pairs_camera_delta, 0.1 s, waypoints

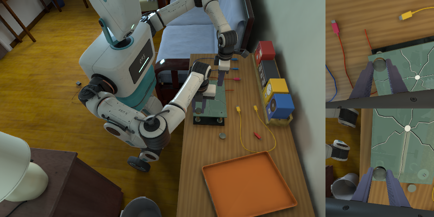R 175 6 896, 12 57 81, 97 10 -21, 31. L 309 -147 984, 12 57 81, -21 81 -54, 31. Base. Camera 861, -12 -57 -81

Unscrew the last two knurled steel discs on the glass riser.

R: position x=+0 y=+0 z=+0 rotation rx=-4.8 ry=-22.3 rz=-31.6 grip=-30 | L: position x=+1 y=+0 z=-1 rotation rx=-4.8 ry=-21.6 rz=-31.8 grip=-30 | base forward=+0 left=+0 turn_left=+0.0
